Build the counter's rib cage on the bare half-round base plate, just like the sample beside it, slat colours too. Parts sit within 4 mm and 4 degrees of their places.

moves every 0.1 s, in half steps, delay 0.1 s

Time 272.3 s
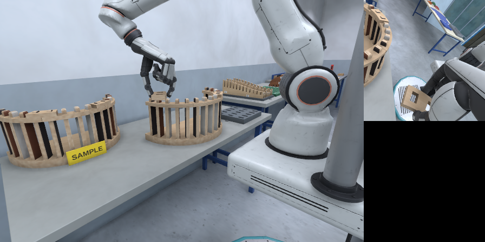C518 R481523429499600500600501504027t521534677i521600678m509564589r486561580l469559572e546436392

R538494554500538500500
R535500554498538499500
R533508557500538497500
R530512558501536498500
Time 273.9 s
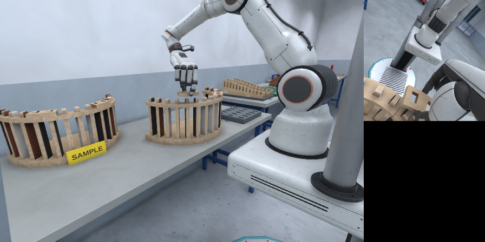C518 R509533480501600499543499410027t521534677i521600678m509564589r486561580l469559572e551446426

R521506537502524501500
R514504525502516501500
R506502512
hold
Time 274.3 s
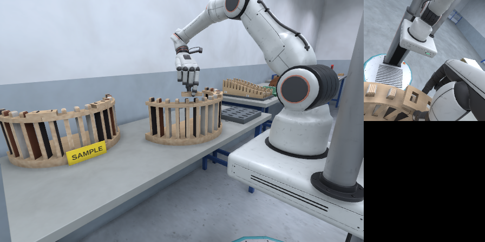C518 R513534487500600500527500404027t521534677i521600678m509564589r486561580l469559572e554450432

hold
hold
hold
hold
R501498496
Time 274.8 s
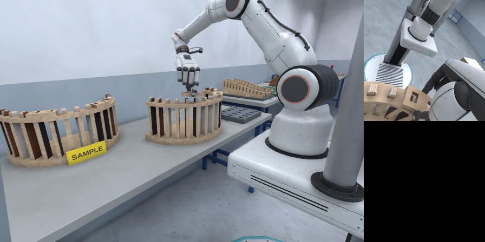C518 R513534488500600500528500404027t521534677i521600678m509564589r486561580l469559572e554450432

hold
hold
hold
R505500496500502500500
R509504494498504499500
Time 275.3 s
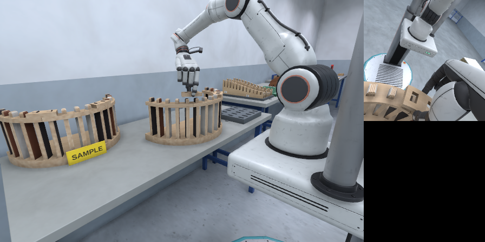C518 R512534487500600500528500404027t521534677i521600678m509564589r486561580l469559572e554449432

R509506494
R505508496
R504508498
R504510498
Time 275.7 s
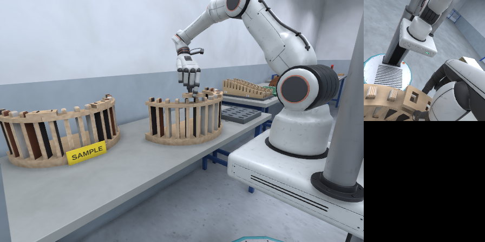C518 R514536486500600500526500403027t521534677i521600678m509564589r486561580l469559572e555449432

R501510498
R501510498
R501512498
R501514498
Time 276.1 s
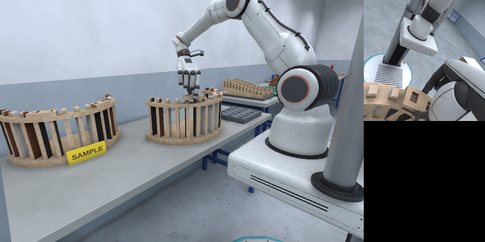C518 R514539486501600499526499403027t521534677i521600678m509564589r486561580l469559572e555449432

hold
hold
hold
hold
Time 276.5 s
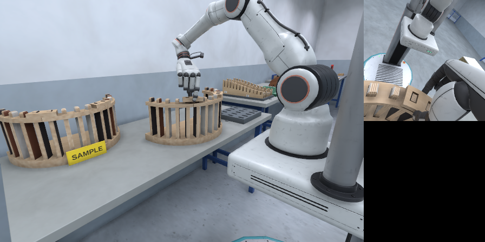C518 R514541486501600499526499403027t521534677i521600678m509564589r486561580l469559572e554450432

R503504500
R503510500
R501510498
R501504498
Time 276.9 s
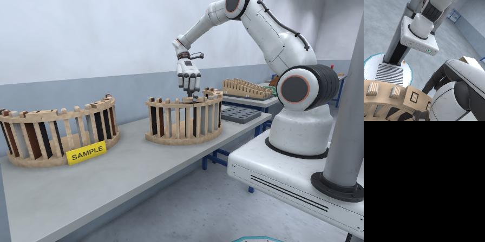C518 R514542486500600499526499403027t521534677i521600678m509564589r486561580l469559572e554450433

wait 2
Rt501510498i501490498
Rt500503499i500497499
R503496500t500499500i500501500
R501494498t500499500i500501500
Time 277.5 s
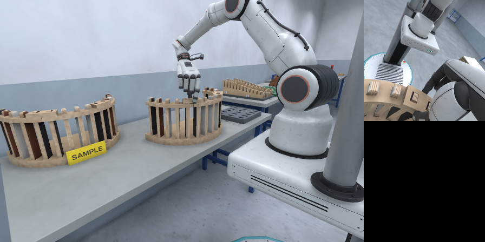C518 R514543486500600500526499403028t521533677i521600678m509564589r486561580l469559572e554450433

R501494498t500498500i500502500
R501494498t500498500i500502500
Rt500494500i500505500m500499502r500499502l500499502
Rt500494500i500505500m500499508r500496505
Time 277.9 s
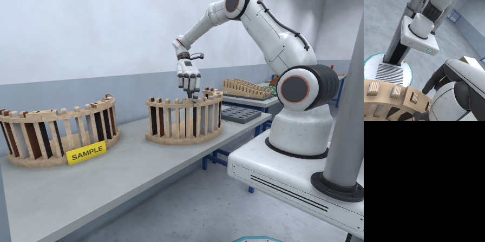C518 R514542486500600500526499403031t521531677i521603678m509564589r486561580l469559572e554450433

Rm500499508r500498508l501497507
Rm500500509r500499506l501498504
R501496498t501499500m500499508r500500504l501498507
R501484498m500499507r500500503l501499506
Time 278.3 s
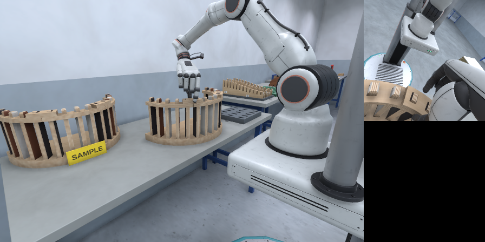C518 R514542486500600500526499403039t521525677i521608678m509563598r486558587l469557578e554450433

R502466497r500500503
R506450487500496500500r500500503
R510442473500492500500t500498500i500502500m500500501r500500503l500500501
R516454450500484500500t500492500i500508500r500500503l500500501
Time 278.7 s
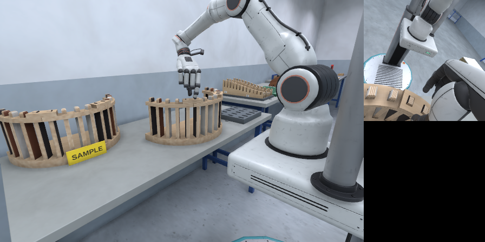C518 R514535485500600500527500404039t522525677i521608678m509562605r486558591l470555584e555448431

R524470429500476500500t500487500i500513500
R528482412500470500500t500484500i500516500
R529486400498468499500t500483500i500517500
R531490397500466497500t500482500i500517500
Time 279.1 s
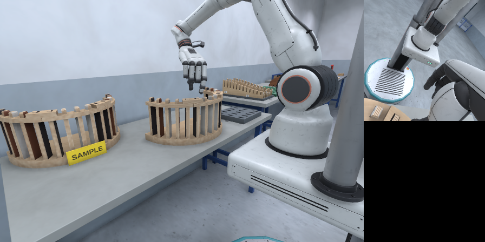C518 R518527472499600501543501410058t521512677i521621678m509562605r486557594l470555585e560438417

R530490402500466497500t500487501i500513501
R530490413497470498500t500484498i501511499
R524492429497476498500t500489498i501510498
R517496451497484498500
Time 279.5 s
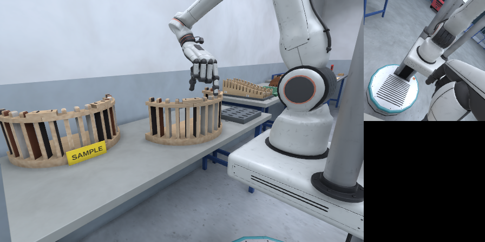C518 R524525451499600501564502423088t521492677i521641678m509562605r486558594l470555585e569429400

R511498466497490498500
R506500485
R503500495
hold
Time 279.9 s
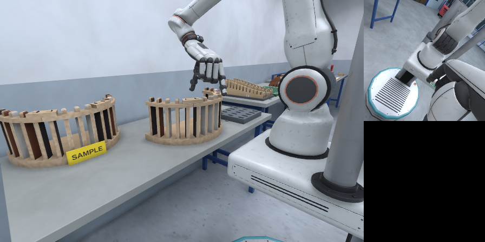C518 R527524443500600501570501429099t521484675i522648676m509562605r486558594l470555585e572427395

hold
hold
hold
hold
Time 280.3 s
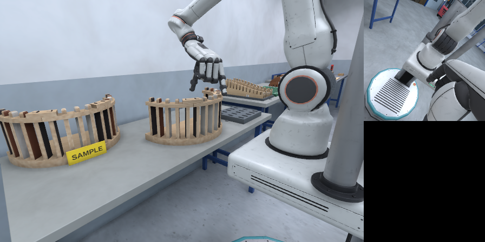C518 R527524443500600500570500429099t521484675i522648676m509562605r486558594l470555585e572427395

hold
hold
hold
hold
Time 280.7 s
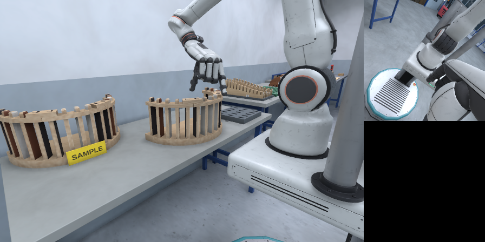C518 R527524443500600500570500429099t521484675i522648676m509562605r486558594l470555585e572428395

hold
hold
hold
hold
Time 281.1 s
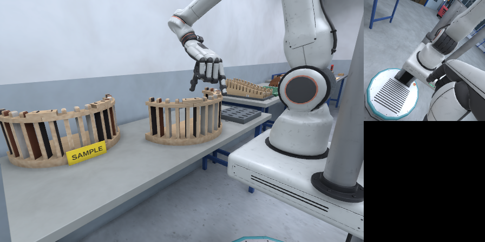C518 R527524443500600500570500429099t521484675i522648676m509562605r486558594l470555585e572428395

done
